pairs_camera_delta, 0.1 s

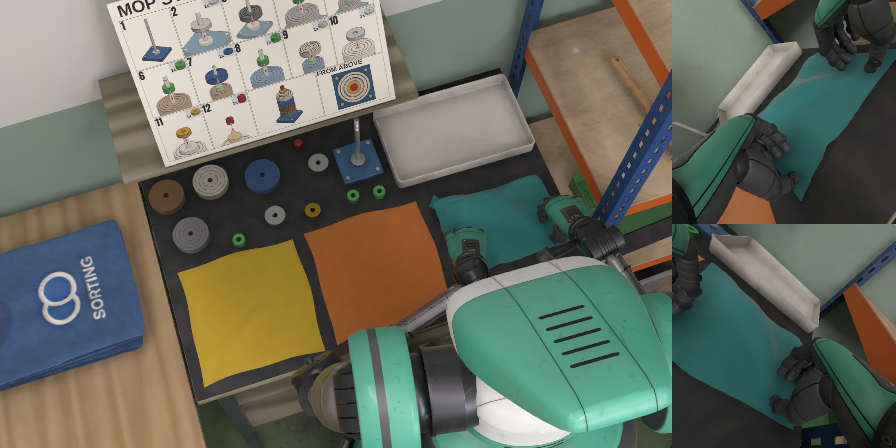R 442 7 1832, 0 30 95, -32 -90 29, 27, tips 15 26 124, 21 68 125, 4 69 126, -13 69 122, -28 71 109. L 274 69 1813, 1 32 95, -5 95 -32, 27, tips 15 -26 124, 21 -68 125, 4 -68 125, -13 -69 122, -28 -70 109. Base. Camera 1709, -4 -41 -91

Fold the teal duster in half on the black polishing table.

R: position x=+4 y=+13 z=-1 rotation rx=-0.4 ry=+0.1 rz=-0.1 grip=+13 thumb thumb_x=+0 thumb_y=-13 thumb_z=+1 index index_x=+0 index_y=+1 index_z=+1 middle middle_x=+0 middle_y=+0 middle_z=+0 ring ring_x=+0 ring_y=+0 ring_z=+0 little little_x=+0 little_y=+0 little_z=+0 | L: position x=+3 y=+11 z=-1 rotation rx=-0.3 ry=+0.0 rz=+0.1 grip=+12 thumb thumb_x=+2 thumb_y=+11 thumb_z=+1 index index_x=+0 index_y=+0 index_z=+0 middle middle_x=+0 middle_y=+1 middle_z=+0 ring ring_x=+0 ring_y=+1 ring_z=+0 little little_x=+1 little_y=-1 little_z=+1 | base forward=+0 left=+0 turn_left=+0.0
